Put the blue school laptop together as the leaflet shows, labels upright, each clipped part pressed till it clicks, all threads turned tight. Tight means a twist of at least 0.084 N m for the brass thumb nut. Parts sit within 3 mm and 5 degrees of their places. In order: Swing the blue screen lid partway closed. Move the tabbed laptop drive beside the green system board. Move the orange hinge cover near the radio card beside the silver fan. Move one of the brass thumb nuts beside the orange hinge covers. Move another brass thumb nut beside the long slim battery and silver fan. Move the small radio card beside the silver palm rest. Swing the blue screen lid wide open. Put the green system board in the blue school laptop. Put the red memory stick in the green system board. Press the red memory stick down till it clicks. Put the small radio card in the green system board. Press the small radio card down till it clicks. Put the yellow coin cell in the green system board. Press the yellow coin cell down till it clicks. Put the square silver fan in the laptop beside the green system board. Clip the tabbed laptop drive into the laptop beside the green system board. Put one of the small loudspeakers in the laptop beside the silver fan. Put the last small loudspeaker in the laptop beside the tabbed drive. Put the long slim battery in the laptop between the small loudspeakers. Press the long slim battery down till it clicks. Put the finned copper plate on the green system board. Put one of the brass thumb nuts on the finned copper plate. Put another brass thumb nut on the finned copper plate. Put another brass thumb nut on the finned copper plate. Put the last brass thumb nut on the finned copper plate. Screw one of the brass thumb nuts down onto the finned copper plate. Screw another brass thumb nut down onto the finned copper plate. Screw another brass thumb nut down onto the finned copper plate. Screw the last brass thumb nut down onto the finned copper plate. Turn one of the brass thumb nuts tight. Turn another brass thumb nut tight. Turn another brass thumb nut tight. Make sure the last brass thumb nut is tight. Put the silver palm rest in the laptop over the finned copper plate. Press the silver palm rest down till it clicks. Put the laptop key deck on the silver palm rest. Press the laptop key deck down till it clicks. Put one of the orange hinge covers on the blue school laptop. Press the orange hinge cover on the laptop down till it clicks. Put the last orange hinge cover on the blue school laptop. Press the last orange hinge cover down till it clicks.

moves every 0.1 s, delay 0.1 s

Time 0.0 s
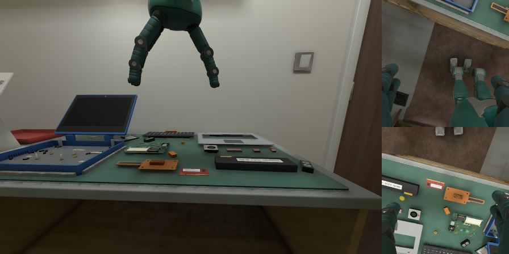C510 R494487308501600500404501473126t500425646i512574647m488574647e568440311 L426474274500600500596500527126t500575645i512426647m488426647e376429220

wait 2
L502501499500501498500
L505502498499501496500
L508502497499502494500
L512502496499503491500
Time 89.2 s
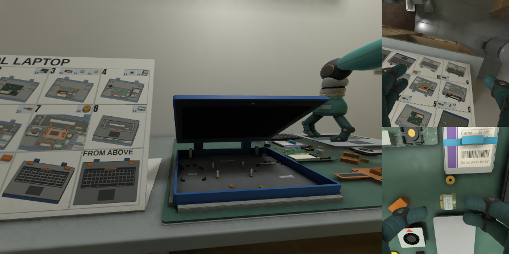C510 R615527357500600500491500600045t500469629i512531631m488531631e623456283 L411481273500600504403501476105t500562646i512440647m488440647e368453221

R465476477 L542521526505502500500t500494500i500511500m500511500e510507542
R463475476499500501500 L543520526505502500500t500494499i500511499m500511499e514503541
R463476477 L543521525505503500500t500493500i500511495m500511495
R463477476 L544522523505503500500t500492500i500512490m500512490
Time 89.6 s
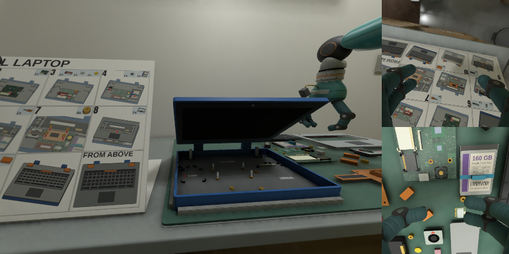C510 R600517347501600500491500600046t500468629i512531631m488531631e626451277 L430491285498599510402501479083t500554646i512454646m488454646e374457240

R462476476 L545521520505502500500t500491499i500513485m500513485
R462476476 L547521515505502500500t500491495i500511488m500511488
R462476476 L548521508505502500500t500491492i500510494m500510494
R462476476 L549521503505503500500t500491489i500510498m500510498
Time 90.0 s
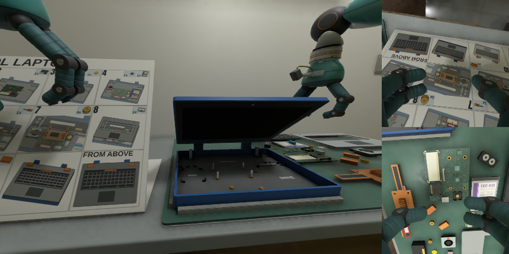C510 R584506336501600500491500600046t500468629i512531631m488531631e626448275 L450501293498598517402501482056t500543643i512470631m488470631e386462258

R462477476499500501500 L550521499505503500500t500488488i500505500m500505500
R462477476 L550520496504502500500t500490492i500505500m500505500
R461480475 L549520495504502500500t500492496e541506529
R459484474 L549521495505502500500t500494499e544499526
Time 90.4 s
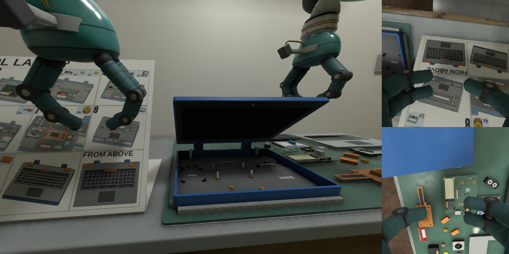C510 R568496325501600500491500600046t500468629i512531631m488531631e624447278 L472510293498597524401501486035t500530630i512477631m488477631e403466273

R458489473e486495517 L550520495505502501500t500495500e547494524
R458493473 L549520495504502501500t500496499e549499520
R461498474 L546519495504502500500t500495499i500502499m500502499e547506516
R464502477 L543518495504502500500t500500499i500501500m500501500
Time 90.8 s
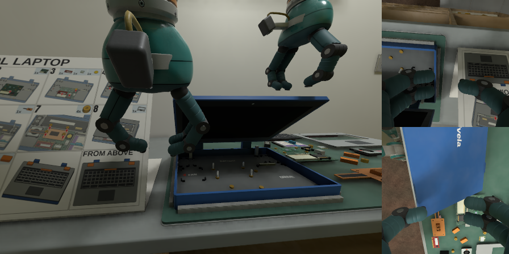C510 R550491313501600500491500600046t500468629i512531631m488531631e617445287 L494519291496595530401500489028t500524629i512479631m488479631e424466282

R473503482 L533514496503502500500t500499500i500499500m500499500
R483501489 L522508498i500499500m500499500
R491501494 L510504499
hold
